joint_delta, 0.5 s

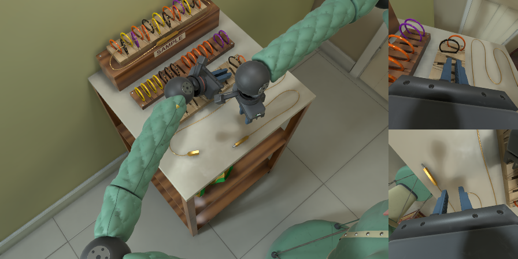R joints 95 32 -91 120 95 -90 17, 607 -3 55, -3 -2 -100, 95 -32 -2, 26. L joints 84 38 -92 102 -46 34 -59, 765 -72 38, -5 -90 -43, -100 5 0, 10. Torso joints 482. Camera 337 422 1017, 32 -26 -91, -67 -74 -2

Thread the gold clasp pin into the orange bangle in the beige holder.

R489475495539473523397500 L500500500500500500500501
